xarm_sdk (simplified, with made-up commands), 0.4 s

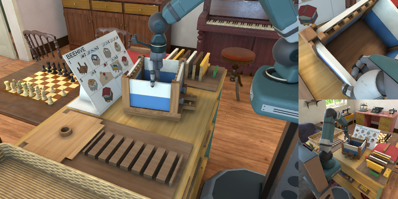R 519 218 174, -16 58 -80, 21 -77 -60, 9, tips 18 54 119, 23 76 94, 5 80 101. Base. Camera 192 964 611, 35 -77 -53, -91 -42 0
arm.set_servo_cartesian([518.5, 217.5, 174.1, -143.0, 0.3, 15.5])
arm.set_gripper_position(82)
arm.move_thumb(18.0, 54.1, 118.7)
arm.move_index(23.3, 76.4, 94.1)
arm.move_middle(4.7, 80.4, 100.8)
base.move(0.0, 0.0, 0.0)

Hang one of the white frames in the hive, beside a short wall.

arm.set_servo_cartesian([521.0, 193.0, 236.2, -143.0, 0.2, 9.8])
arm.set_gripper_position(84)
arm.move_thumb(17.9, 54.4, 118.6)
arm.move_index(23.4, 76.2, 94.1)
arm.move_middle(4.7, 80.5, 100.8)
base.move(0.1, 0.0, 0.0)
